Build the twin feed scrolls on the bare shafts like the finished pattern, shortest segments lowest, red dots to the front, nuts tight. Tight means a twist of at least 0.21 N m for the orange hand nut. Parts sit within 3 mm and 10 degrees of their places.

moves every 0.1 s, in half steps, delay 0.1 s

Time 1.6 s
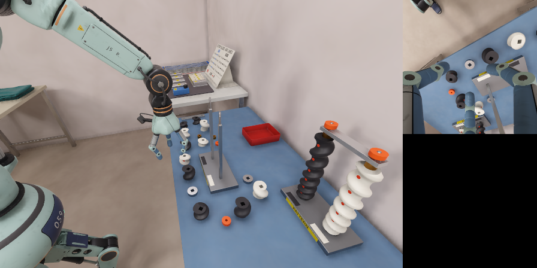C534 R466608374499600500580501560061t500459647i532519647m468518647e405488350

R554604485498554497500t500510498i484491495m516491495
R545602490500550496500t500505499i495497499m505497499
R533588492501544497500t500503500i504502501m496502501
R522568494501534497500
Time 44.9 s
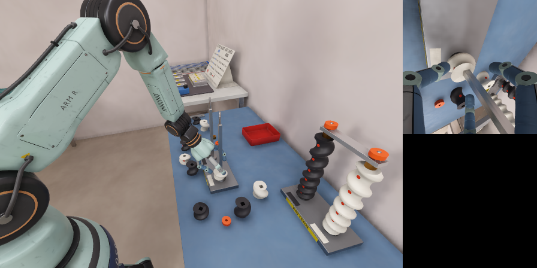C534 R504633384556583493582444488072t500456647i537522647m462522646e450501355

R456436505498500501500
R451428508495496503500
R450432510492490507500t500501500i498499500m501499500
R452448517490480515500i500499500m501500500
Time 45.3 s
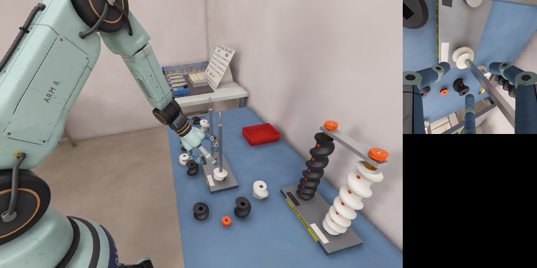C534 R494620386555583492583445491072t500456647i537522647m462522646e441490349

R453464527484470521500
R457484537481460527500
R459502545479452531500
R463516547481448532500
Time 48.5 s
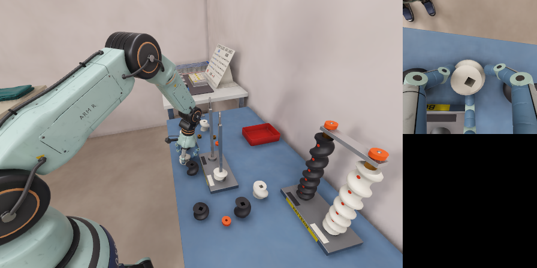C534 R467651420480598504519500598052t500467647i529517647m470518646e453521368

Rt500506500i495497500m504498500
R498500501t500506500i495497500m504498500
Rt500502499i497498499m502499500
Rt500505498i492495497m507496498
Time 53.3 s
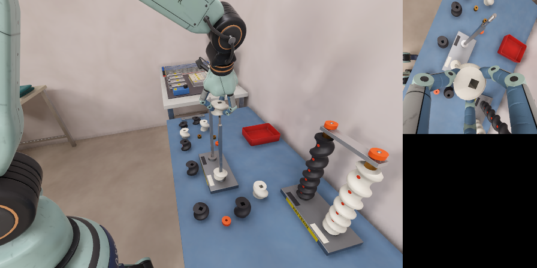C534 R507568383499590543599495514034t500477645i522512646m477514646e441473316

R499544498
R500544500
R500540500
R500536500
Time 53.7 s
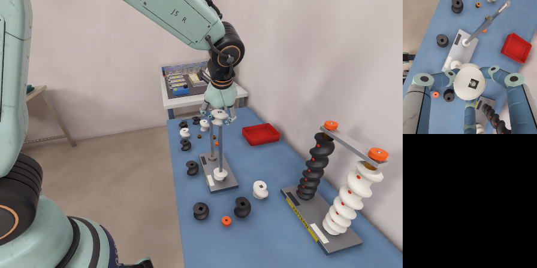C534 R507577383499590543599495514034t500477645i522512646m477514646e444475318

R502528499
R503524498t500506498i489494496m508496497
R508518498t500502499i496498499m503499499
R512514500t500499500i501501500m499501500
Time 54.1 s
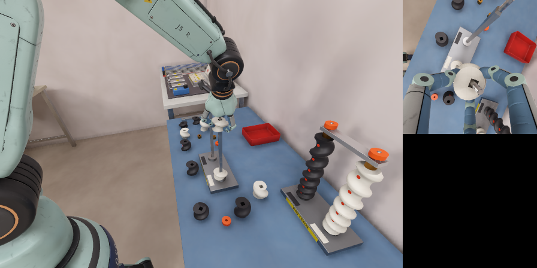C534 R508584383498590543599495514034t500477645i522512646m477514646e447477320

R512512500t500497500i503502500m497502500
R513512499t500497500i504504500m496504500
R513512499499500498500t500489500i510507500m489507500
R512510500497500495500t500489500m492504501
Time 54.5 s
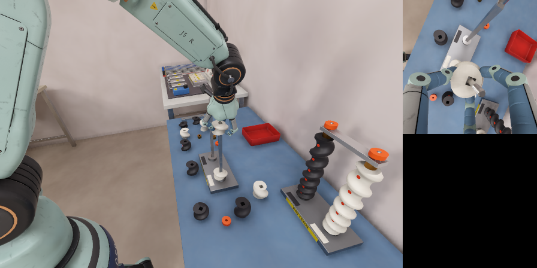C534 R509586383499590543599495514045t500469646i525513646m474516646e449478321

R505506501496502489500t500491500
R501502502492502482500t500494500
R496498500488502475500
R494496501483504471500t500499500
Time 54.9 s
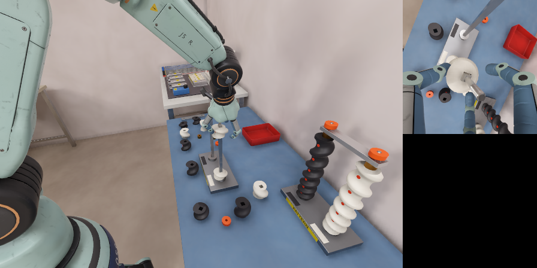C534 R511588383508592538598486514064t500457647i533519646m467519647e445477321

R492496502484504468500t500501500
R493496504484504468500t500503500
R491496505484504468500t500504500
R491498505485504470500t500504500
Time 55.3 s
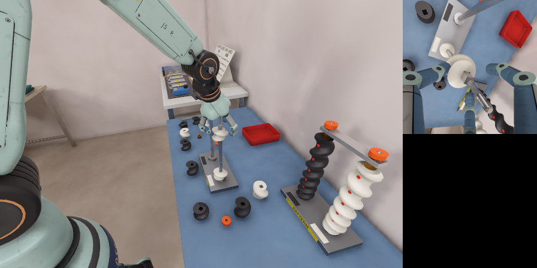C534 R510587383531592525593465514064t500457647i533519646m467519647e439474322

R493500504485504470500t500504500
R495506503486504471500
R495524503489504477500t500503499
R498544504493502483500
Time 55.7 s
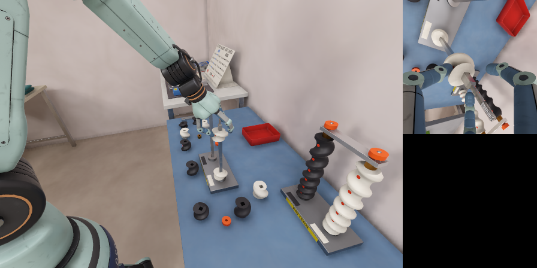C534 R508588383550585514584448517062t500461647i533519646m467519647e437475326

R499566503
R501582502t500502500
R502592499499502498500
R502592499
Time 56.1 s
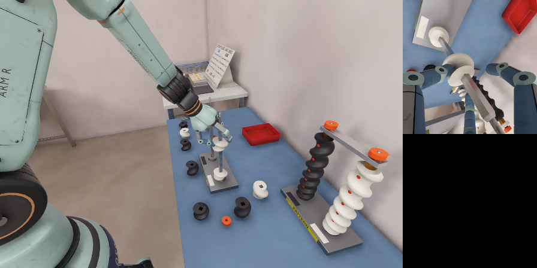C534 R508603384554583512581445517061t500462646i533519646m467519647e444482336

R500590500
R500584500t500501500
R500570500
R500554500
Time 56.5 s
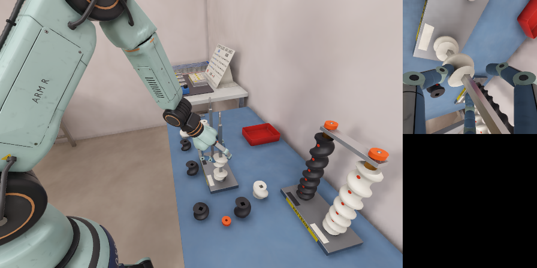C534 R508623383555583511581444517061t500462646i533519646m467519647e452493346

R500534500t500500501
R500518500
R500508500
Rt500501500
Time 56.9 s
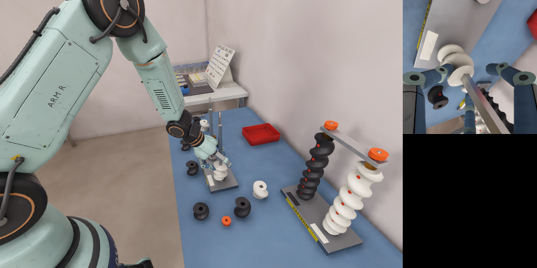C534 R508629383555583511581444517061t500461647i533519646m467519647e454497348

Rt500501499
hold
R499498498t500495499i504503500m496503500
R496498498t500494499i505503500m495503500
R495496499
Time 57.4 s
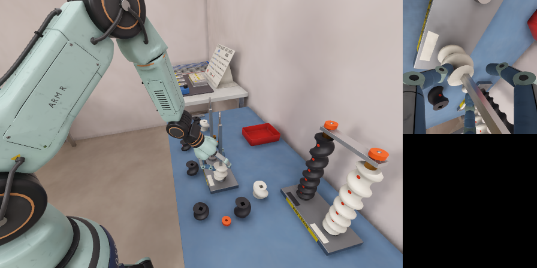C534 R508629383555583511581444517065t500459647i535520646m465520647e454496348

R493496500t500498500
R492498498
R492498498
R492498498
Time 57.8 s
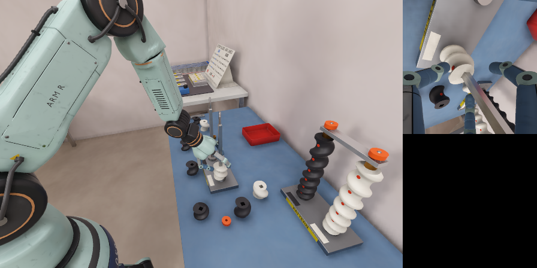C534 R506629383555583511581444517072t500456646i538522646m462522647e453496348

R495498499
hold
hold
hold
R490484499
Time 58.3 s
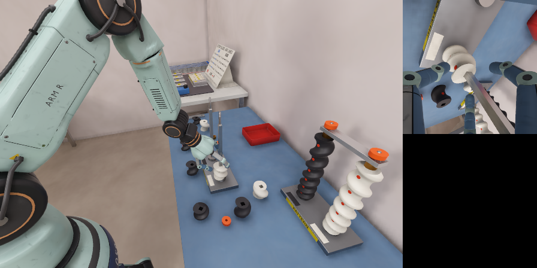C534 R506628383555583511581444517072t500456646i538522646m462522647e452495348

R476464495
R463444492
R454430490501498502500i499500500m501499500
R450422483500500507500t500504500i495497500m505497500
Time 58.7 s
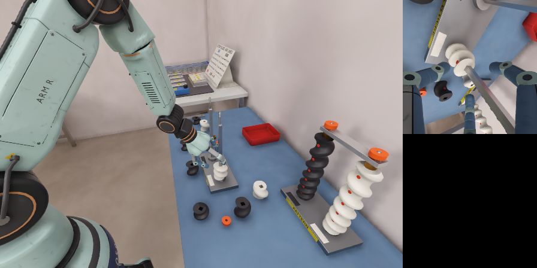C534 R500619382555583511581444517072t500456646i538522646m462522647e444486341

R454420473498502513500t500500501i500500501m501500500
R465432460496502521500t500501500
R475446450495500526500i502501500
R484456445494500529500
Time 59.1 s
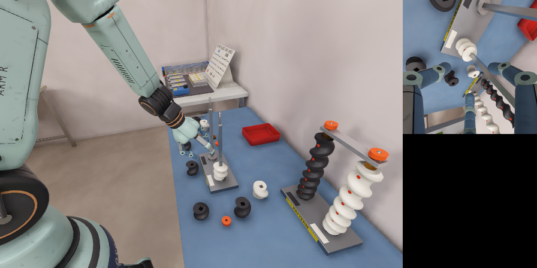C534 R490603375545589510587454517070t500457647i537521647m464521647e435474325

R491468429495502531500
R496480410494502534500
R501492395494502534500
R505502386494502529500
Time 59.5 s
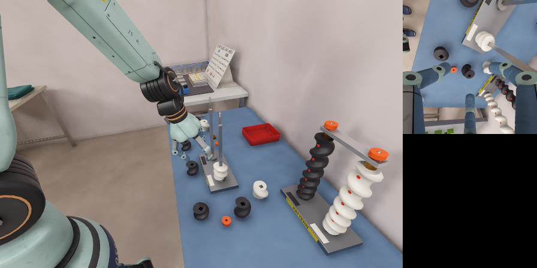C534 R488597358524597507595475518070t500457646i537521646m463522647e431469314

R510514383495502524500
R513522379495502519500
R513530379495502515500
R512534382496502509500
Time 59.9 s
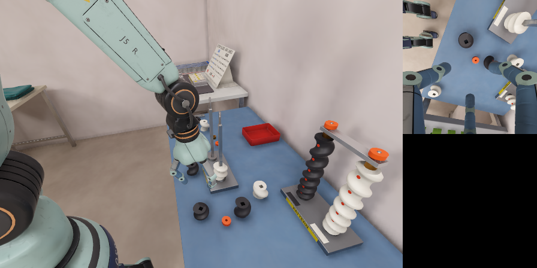C534 R490600333509599505598491518070t500457646i537521646m463522647e434469309

R514540381499504505500
R514544385501504502500
R514552385503502501500
R514556385504502500500
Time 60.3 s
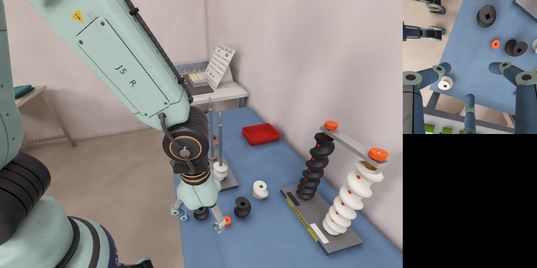C534 R492609308505600506599494516070t500457646i537521646m463522647e445473303

R514560390507502500500
R512568393509502504500
R509576404510502506500
R508580414510502508500
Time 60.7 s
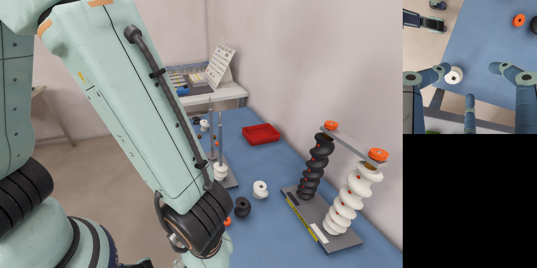C534 R495623284503599514599495514070t500457646i537521646m463522647e462482290

R506572434510502508500
R503558457507502508500
R499536478505500504500
R498514492501500502500
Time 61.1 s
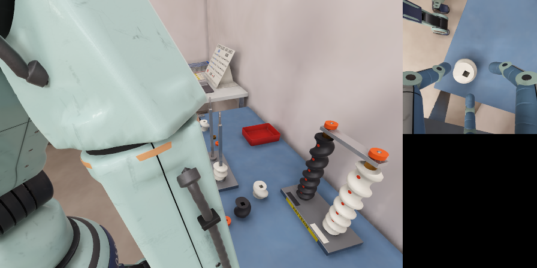C534 R495637272498598521599500513070t500457646i537521646m463522647e473494278

hold
hold
R502510499500496500500
R503520498500492500500
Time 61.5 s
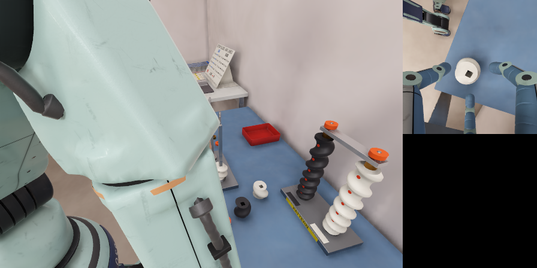C534 R495638272497598521599500513070t500457646i537521646m463522647e474495278

R504528500500492500500
R504532500
R502534499500498500500
R502532499t500505500i496498500m504497500
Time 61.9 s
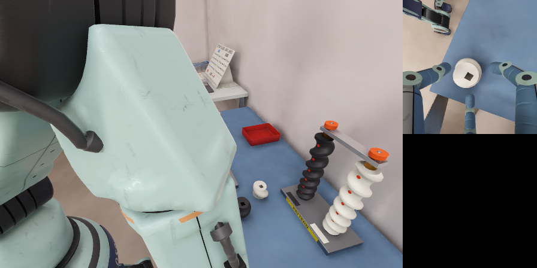C534 R496644271496598521598500518070t500457646i537521646m463522647e478500276

R500526500
R502518499t500505500i496498500m504497500
R502510499t500505500i496498500m504497500
Rt500505500i496498500m504498500
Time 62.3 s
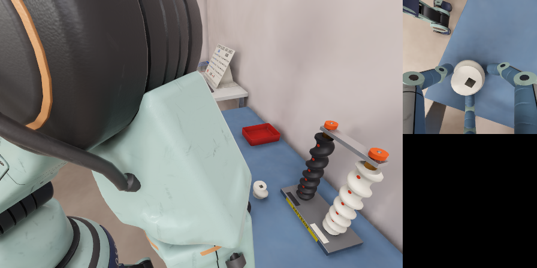C534 R496650271496598521598500518061t500462647i534520646m467519647e481504275

Rt500505500i496498500m504498500
Rt500505500i496498500m504498500
Rt500505500i496498500m504498500
Rt500505500i496498500m504498500
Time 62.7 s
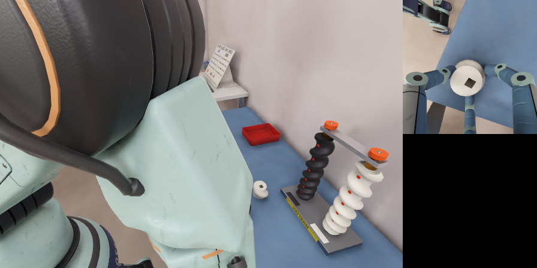C534 R496650271496598521598500518051t500468647i530517646m471517647e481504275

R500502500t500505500i496498500m504497500
Rt500505500i496498500m500499500
Rt500501500i496497500m499500500
Rt500503498i495497498m505497498
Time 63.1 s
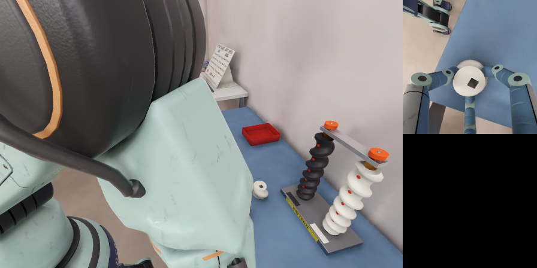C534 R496650271496598521598500518043t500473647i526515647m473515647e481504275

Rt500506497i490494496m511494496
Rt500511496i487492494m516491494
R500498500m513493495
R500488500t500507498
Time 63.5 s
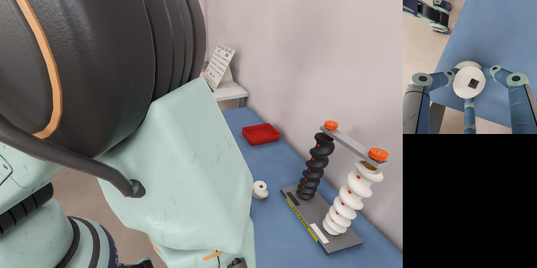C534 R496650271496598521598500518035t500477645i524513645m477512645e481504275

R498474501t500505498i490495496m509496497
R499452503t500503499i492497497m507497498
R501432509
R502416520t500504499i491496497m508496497
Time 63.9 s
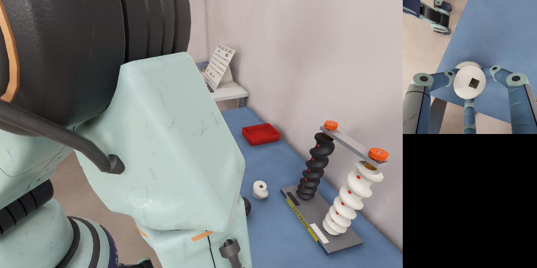C534 R496642272496598521598500518035t500477645i524513646m477513646e475496278

R503404529t500505498i489495496m510495496
R505400541502498499500t500507497i488494495m512495495
R508400553
R509406562t500506498
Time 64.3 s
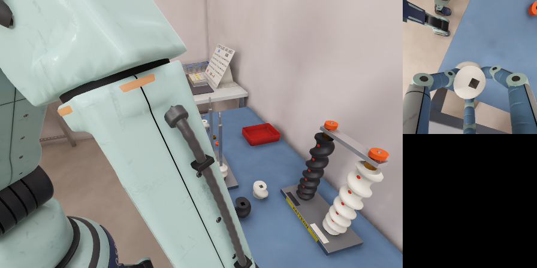C534 R497621279497598521598499519035t500477645i523513645m477513645e460481288

R507410568503500501500m511495496
R510412573
R512416576503498501500
R512418581
